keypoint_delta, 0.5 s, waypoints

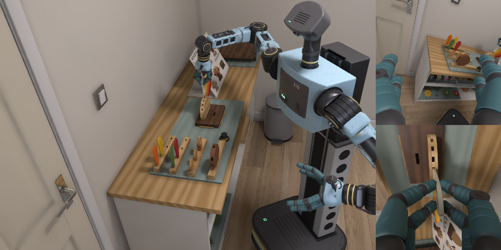R -5 879 1616, -8 99 14, -96 -11 26, 1, tips 19 -9 130, 19 9 130, -19 8 131, -19 -9 131. L 261 803 745, -83 23 50, 41 -34 84, 112, tips 19 66 131, 19 -66 131, -19 -66 131, -19 66 131. Base. Camera 1125, -6 58 81, 100 10 0

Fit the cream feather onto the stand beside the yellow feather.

R500515500496500501505501499t500508497i500488494m500485493r500516492 L500500500 B500500500
